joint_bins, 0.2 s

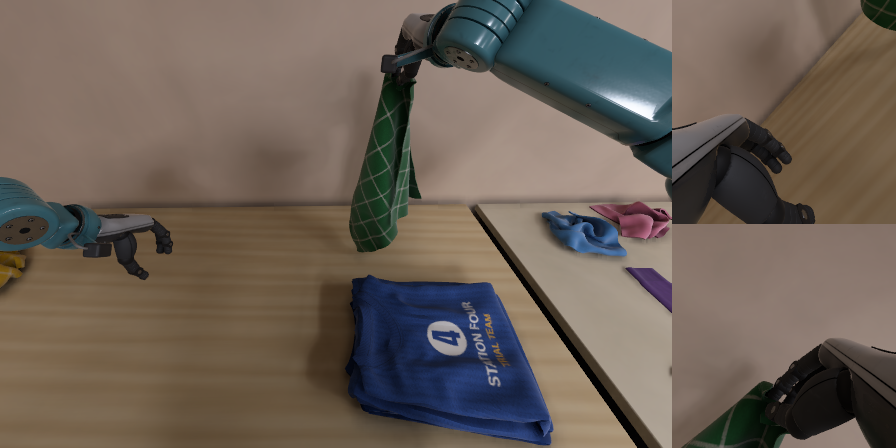R joints 109 29 -76 88 34 -66 61, 698 -123 1249, 64 4 -77, 77 4 64, 0, tips 18 41 123, 23 56 125, 4 56 124. L joints 57 74 -45 115 63 -66 32, 506 361 962, 0 0 -100, -99 12 0, 50, tips 15 -15 125, 21 -80 126, 4 -79 125. Torso joints 278. Base. Head 0 40. Camera 165 0 1342, 77 0 -64, 0 -100 0

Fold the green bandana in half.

135 125 130 128 125 134 127 0 128 128 128 128 128 128 128 128 128 128 128 128 128 128 128 128 134 128 128 128 128 128 128 128 128 128 128 128 128 128 128 128
